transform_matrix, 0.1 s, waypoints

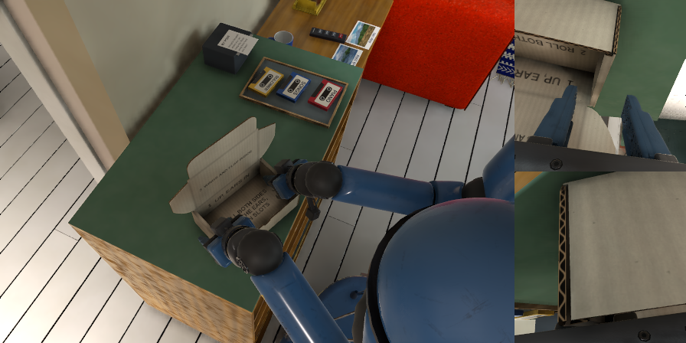R 471 -42 25, 64 -2 -77, 4 100 0, 13. L 436 174 96, 64 -4 -77, 2 100 -3, 50. Base. Camera 134 350 903, 37 -37 -85, -71 -70 0
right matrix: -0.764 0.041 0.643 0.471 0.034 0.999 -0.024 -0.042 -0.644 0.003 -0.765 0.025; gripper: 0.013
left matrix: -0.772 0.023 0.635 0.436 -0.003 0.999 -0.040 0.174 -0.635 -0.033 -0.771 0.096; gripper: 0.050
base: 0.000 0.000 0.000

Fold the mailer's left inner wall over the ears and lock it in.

right matrix: -0.751 0.044 0.659 0.472 0.035 0.999 -0.026 -0.043 -0.660 0.004 -0.751 0.018; gripper: 0.000
left matrix: -0.801 -0.023 0.598 0.437 -0.093 0.992 -0.087 0.181 -0.592 -0.125 -0.797 0.106
